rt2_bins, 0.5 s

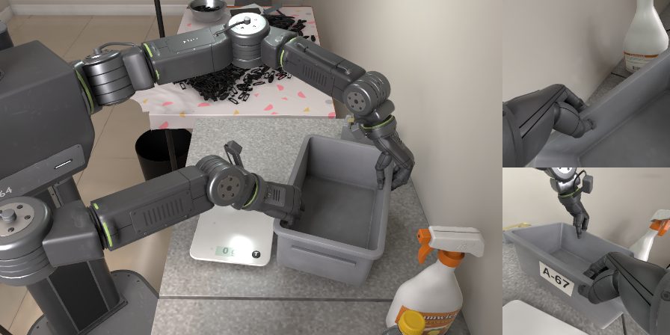R 467 338 124, -23 41 -88, 79 61 8, 0, tips 13 35 103, 18 48 106, 4 46 105, -11 43 102, -24 43 92. L 574 526 121, 0 -22 -97, -91 -41 9, 0, tips 13 -30 104, 18 -43 105, 5 -40 102, -10 -39 102, -24 -41 92. Camera 834 -103 737, -54 51 -67, 69 72 -1

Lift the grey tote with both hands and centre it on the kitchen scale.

0 127 128 138 128 128 128 255 127 127 129 128 128 128 128 128 128 128 128 128 128 128 128 128 128 138 128 128 128 255 128 128 128 128 128 128 128 128 128 128 127 128 128 128 128
